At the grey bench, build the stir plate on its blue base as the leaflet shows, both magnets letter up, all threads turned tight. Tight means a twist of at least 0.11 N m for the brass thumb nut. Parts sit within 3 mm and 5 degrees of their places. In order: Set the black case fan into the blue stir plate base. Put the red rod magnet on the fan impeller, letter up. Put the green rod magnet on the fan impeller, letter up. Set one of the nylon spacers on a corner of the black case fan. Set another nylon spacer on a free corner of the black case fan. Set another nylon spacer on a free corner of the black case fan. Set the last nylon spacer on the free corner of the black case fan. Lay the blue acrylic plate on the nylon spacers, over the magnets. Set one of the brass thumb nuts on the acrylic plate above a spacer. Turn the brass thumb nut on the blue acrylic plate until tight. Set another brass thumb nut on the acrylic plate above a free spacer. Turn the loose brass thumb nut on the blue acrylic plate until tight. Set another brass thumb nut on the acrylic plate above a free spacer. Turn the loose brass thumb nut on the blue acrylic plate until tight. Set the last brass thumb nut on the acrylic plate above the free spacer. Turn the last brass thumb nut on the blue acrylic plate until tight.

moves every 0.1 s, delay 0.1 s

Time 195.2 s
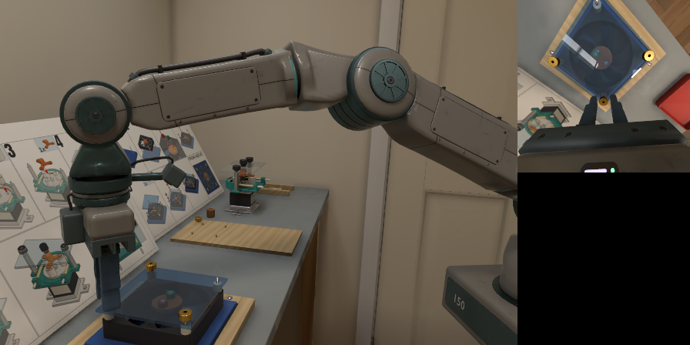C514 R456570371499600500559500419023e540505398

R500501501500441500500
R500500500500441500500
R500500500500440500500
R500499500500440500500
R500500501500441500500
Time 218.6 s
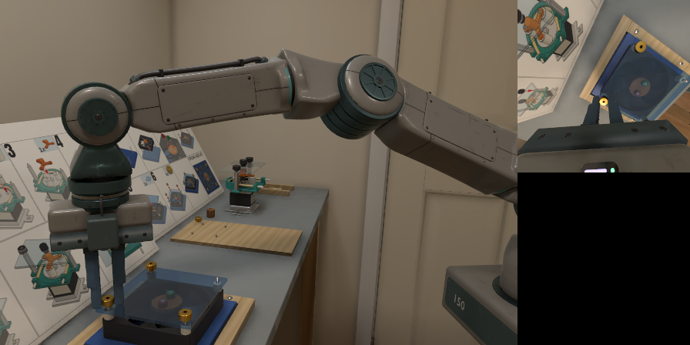C514 R456571371500600500597500523014e538508402

R500500501500559500500
R500500501500559500500
R500500501500559500500
R500500501500560499500
R500500501500560499500
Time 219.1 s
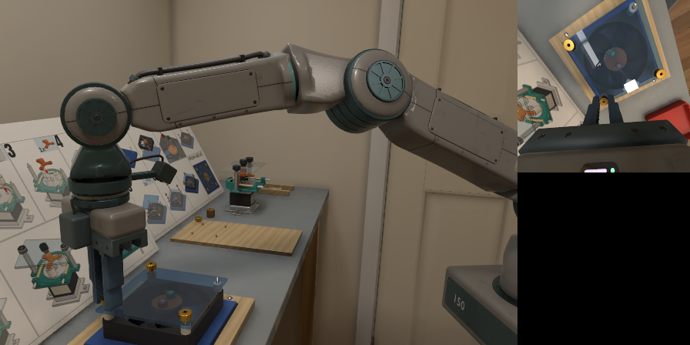C514 R456571371499600500569500428014e540506399

R500500501501559499500
R500500501501559500500e501499496
R500500501501559500500
R500500501500559500500
R500501501500559500500
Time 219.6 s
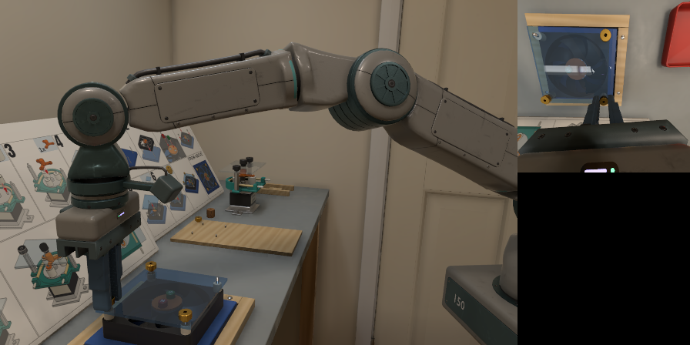C514 R456571371500600500473500404014e540506396

R500501501501559500500
R500501501501559500500
R500501501501560500500
R500501501500560500500
R500501501500559499500
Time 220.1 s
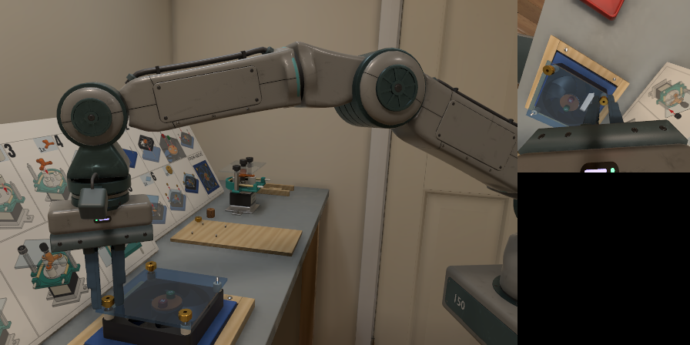C514 R456571371500600500403500475014e541505392

R500501501500559499500
R500501501501560500500
R500501500501556500500
R500501499501537500500
R499501500500516500500
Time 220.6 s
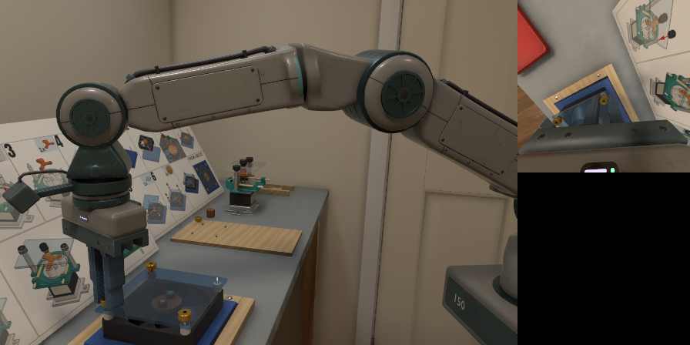C514 R456571371500600500428500569015e542505388

hold
hold
R500501500500519500500
R500501500500534500500
R500501500500529500500
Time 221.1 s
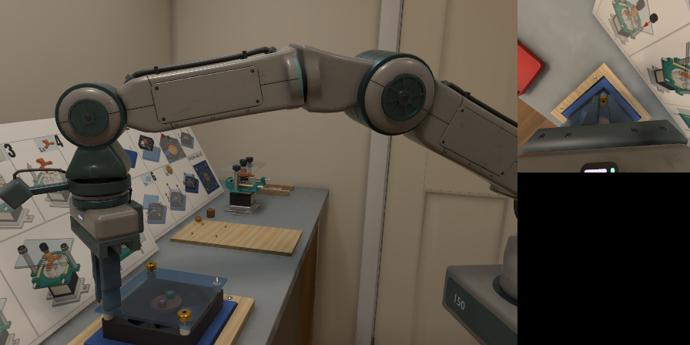C514 R456571371500600500445500583015e542505387

hold
hold
hold
R500500501500500500512
hold
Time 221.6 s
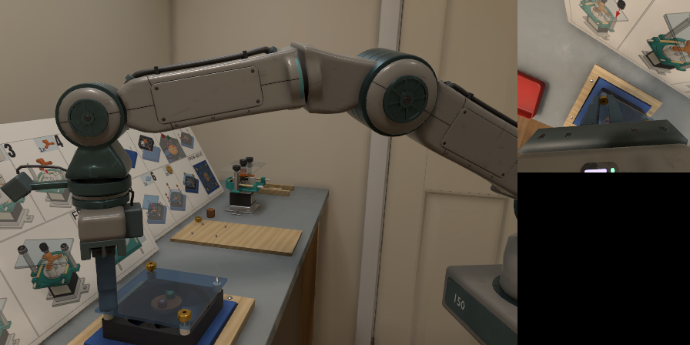C514 R456571371500600500467500595014e542505386

hold
hold
R500496500
R500490500
R500483506500499500500
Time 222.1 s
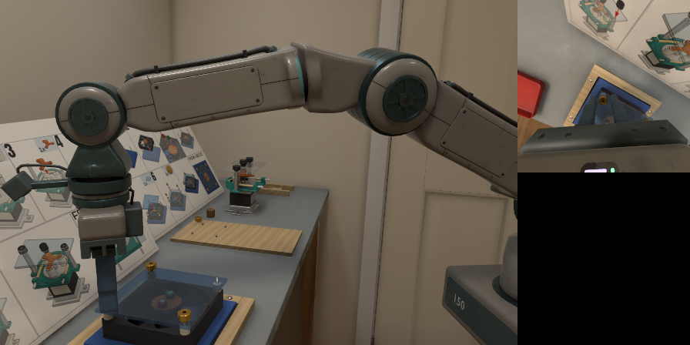C514 R456570371500600500468500595026e542505386

R502478518500498500500
R504479534500493500500
R506485547500487500500
R506493554500482500500
R506497554500480500500e506482531
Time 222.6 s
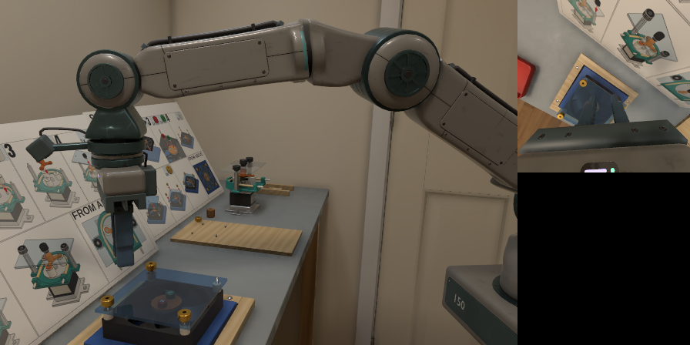C514 R458561386500600500456500590026e545498392

R505499551500479500500
R504501549500479500500
R504503546500479500500
R504503544500479500500
R504503543500479500500
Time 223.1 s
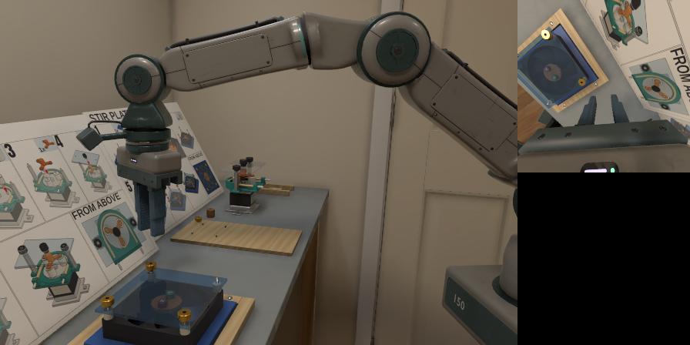C514 R461562412500600500426500567026e548491407

R504504542500479500500
R504504542500479500500
R503504542500479500500
R503505542500479500500
R503506542500479500500
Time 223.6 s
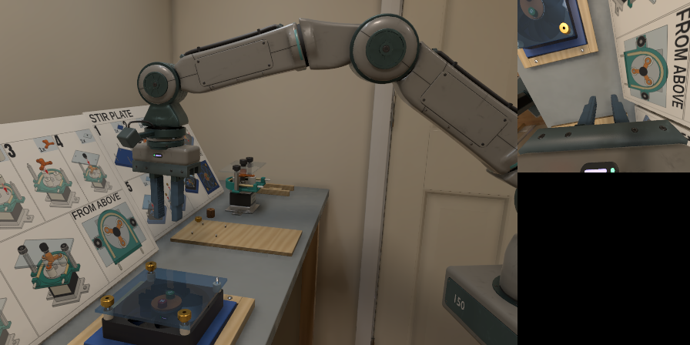C514 R463564433500600500407500536026e549490418

R504506542500479500500
R504506544500479500500
R504507545500479500500
R504508547500479500500
R504511549500479500500
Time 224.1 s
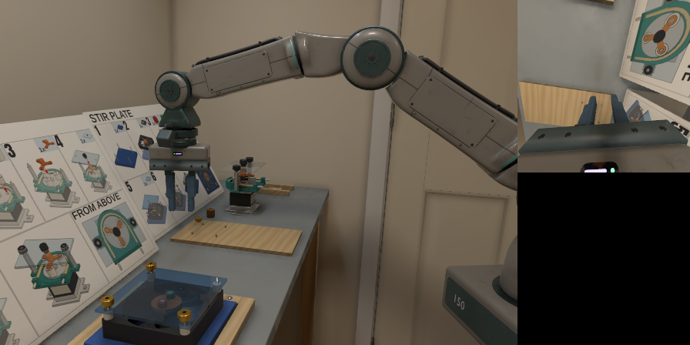C514 R466567455500600500400500499026e549494431

R505513552500480500500
R505516553500482500500
R505519552500485500500
R504521542500490501500
R503522527
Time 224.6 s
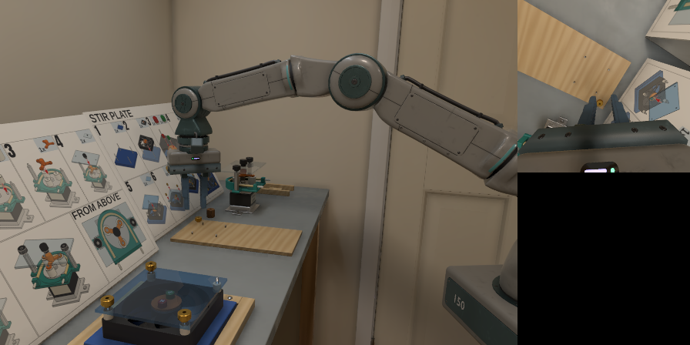C514 R469575482500600500405500468026e548503445

R501520512
R500517504
R500512501
hold
R500501499
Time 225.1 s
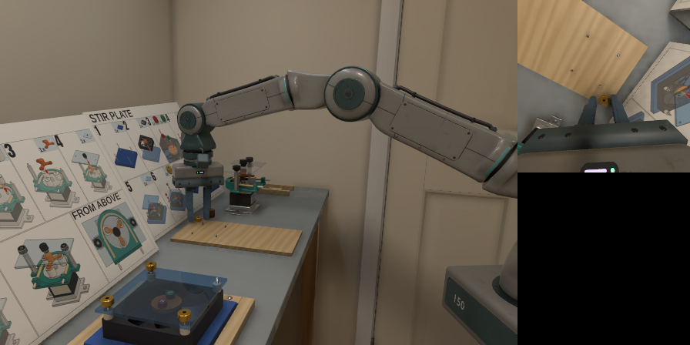C514 R469583487500600500406500467026e548509450

hold
hold
R500500500500500500473
hold
hold
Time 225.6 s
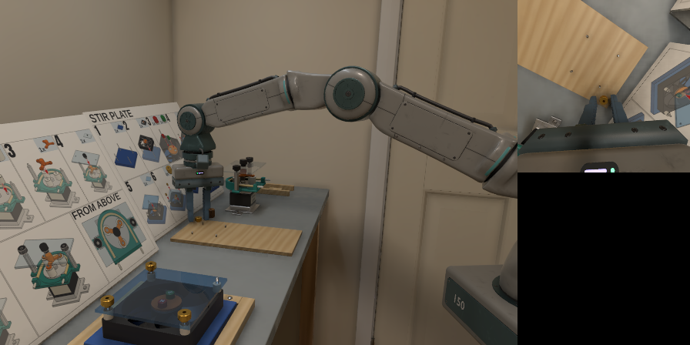C514 R469583487500600500406500467015e548509449

hold
R500497500
R500490500
R502482493500498500500
R504475482500496500500e509478493
R507473468500491500500e513468487
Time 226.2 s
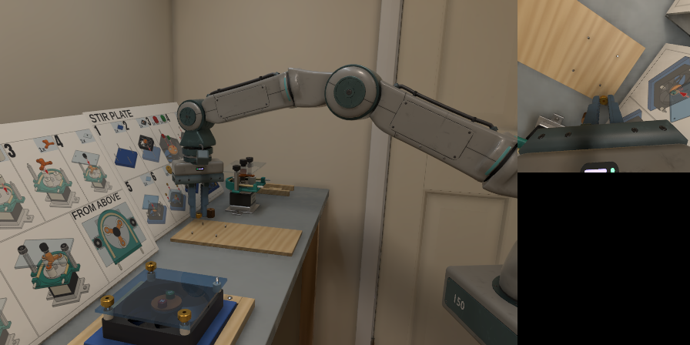C514 R470580486500600500406500466014e548507449

R510475458500486500500e516463482
R512480452500481499500e516464479
R512484453500480499500
R511488456500479500500
R510490457500479500500
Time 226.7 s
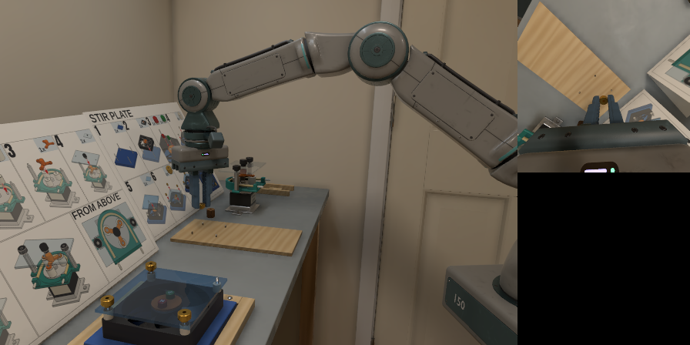C514 R474569466500600500418500443014e555490440

R511490459500480500500
R510491460500480500500
R510492461500480500500
R509493461500479499500
R509493462500479499500
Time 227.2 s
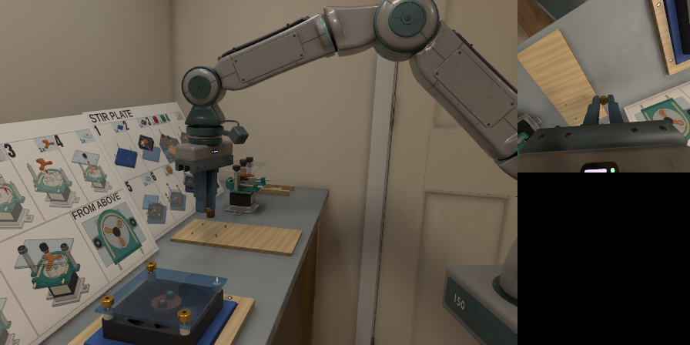C514 R479564444499600500443500418014e562479432

R509493462500479500500
R510494461499480500500
R510495459499480500500
R510496459500480500500
R511497457500479500500e506494491
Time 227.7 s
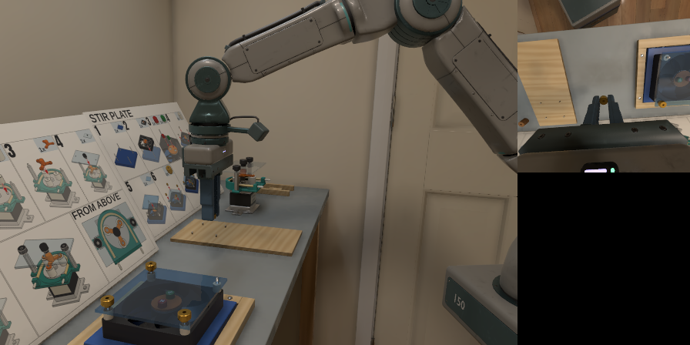C514 R483561424500600500477500403014e566474426

R512499453500479500500
R512501451500480500500
R512504449500482500500
R512508451500486500500
R509512462499491499500
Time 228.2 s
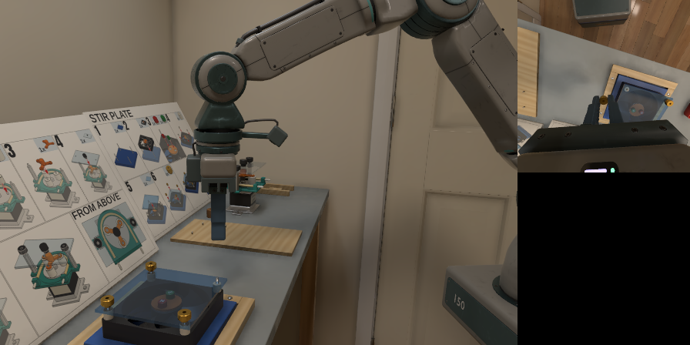C514 R488561400499600501512501401014e568471419

R506512476
R503510489500488500500
R501505496500469501500
R500501499500453500500
R499500501500447500500e495505517
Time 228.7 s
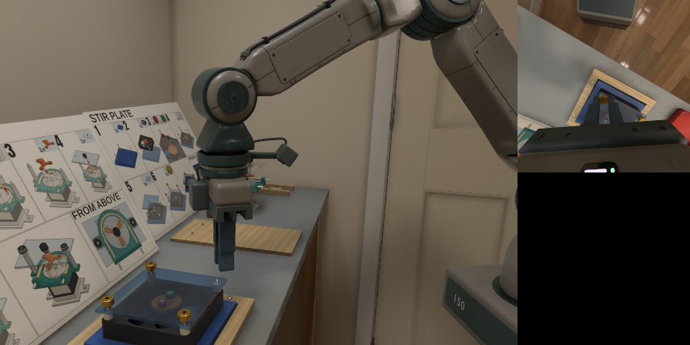C514 R491566388500600500538500408014e567472416

R500500501500446500500
R500499501499446500500
R500499500499446500500
R500500500500447500500
R500500500500447500500
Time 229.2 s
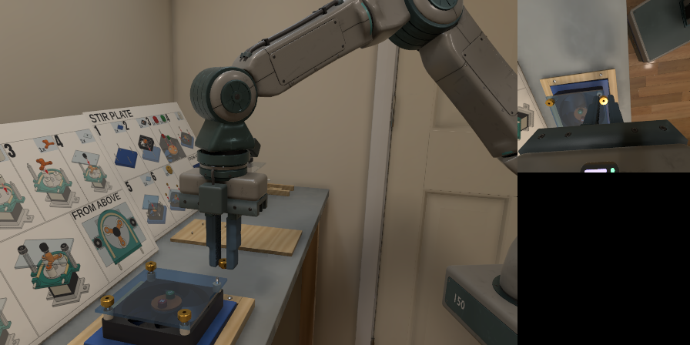C514 R491566388500600500597500477014e564475424

R500500500500446500500e494510517
R500500500500446500500
R500500500500446501500
R500500500500446501500
R500500501500446500500
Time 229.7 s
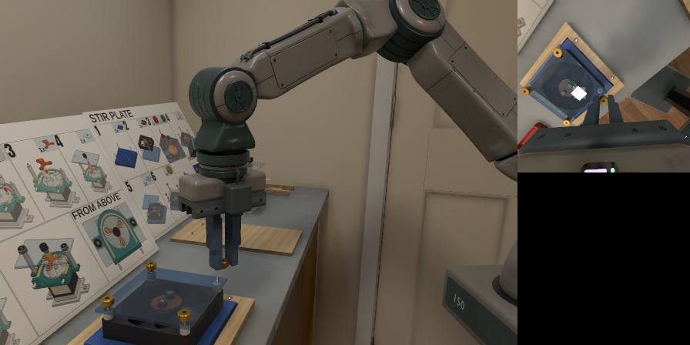C514 R491566388500600500576500566014e562480432

R500500500499458500500
R500500500499478500500
hold
hold
hold
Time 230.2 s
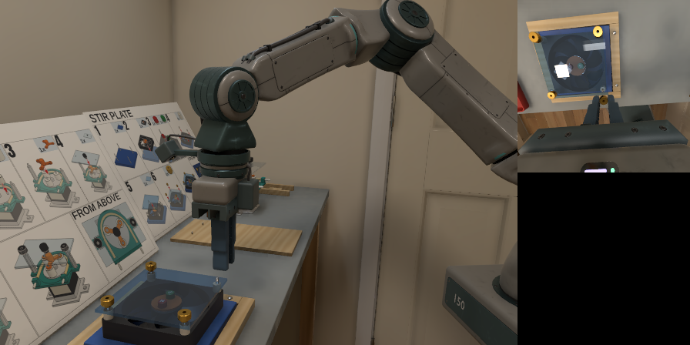C514 R491566388500600499527501596014e560483437

R497503500501500500500
R494507501
R494510501
R497509500e494508503
R499507499e496506503
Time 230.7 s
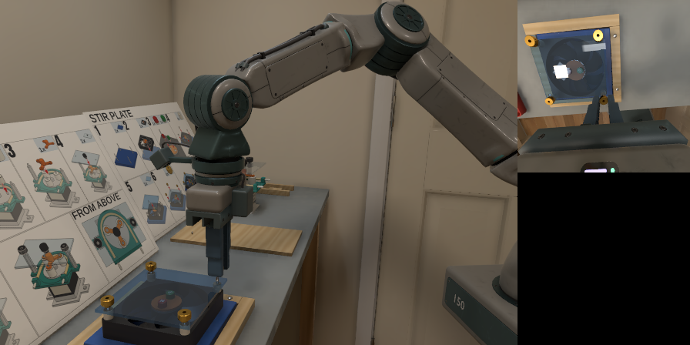C514 R489569389500600500527500596014e558485437

R500506500500504500500
R500503500499523500500
R500502499499544500500
R500502499500557499500
R499502500500560499500
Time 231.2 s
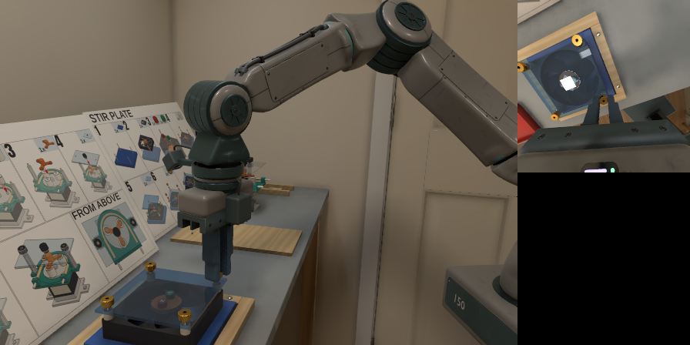C514 R489570389499600500563500578014e558484435

R499502500500560499500
R499502500500560500500
R499502500500560500500e504492485
R499502500500560499500
R500502501500560499500
